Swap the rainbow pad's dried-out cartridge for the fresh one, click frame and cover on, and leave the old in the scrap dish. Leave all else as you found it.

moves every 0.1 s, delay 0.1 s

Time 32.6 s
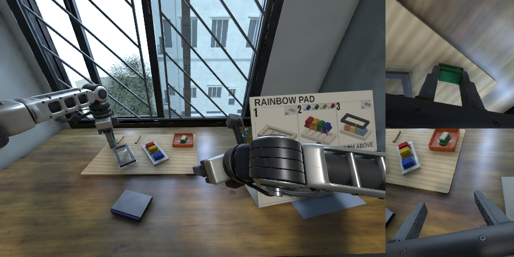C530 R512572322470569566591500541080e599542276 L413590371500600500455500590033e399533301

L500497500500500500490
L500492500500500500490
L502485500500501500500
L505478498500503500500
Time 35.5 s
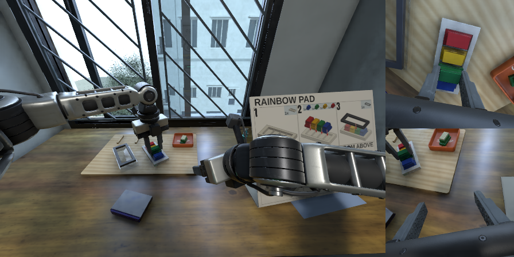C530 R512572322470569566591500541080e599542276 L464586355500600500580500560033e409530308

L500507500501500501500
L500503500
hold
hold
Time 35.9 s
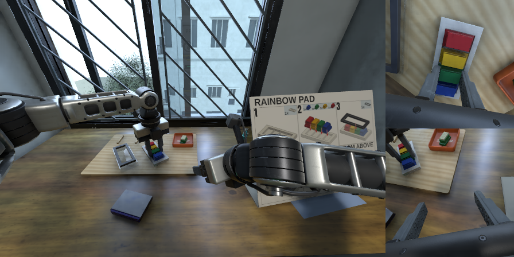C530 R512572322470569566591500541080e599542276 L464589355499600501580500560033e409532308

L500501500500500500515
hold
hold
hold
L500497500
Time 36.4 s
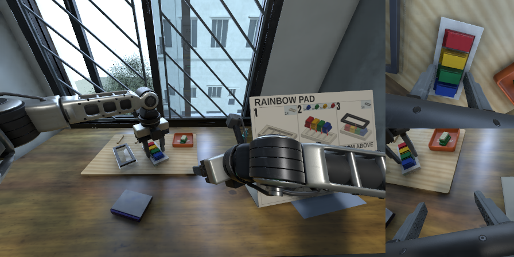C530 R512572322470569566591500541080e599542276 L464589355499600501580500560048e409532308

L500493500
L500484500
L499475500
L490473498499500500522
